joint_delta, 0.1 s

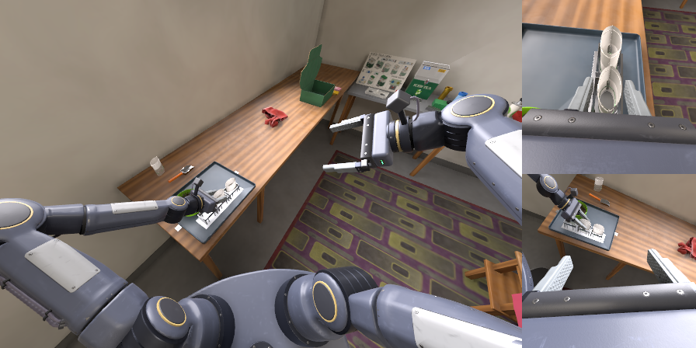R joints 0 -23 -14 106 27 70 84, 350 -230 433, 53 61 -59, 84 -43 33, 110. L joints 40 50 42 121 9 -14 101, 503 106 74, 57 -57 -60, -70 -71 0, 45. Torso joints 486. Base. Camera 48 11 719, 64 -13 -76, -17 -98 2

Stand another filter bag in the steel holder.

L500501499499500500500501 B500500500
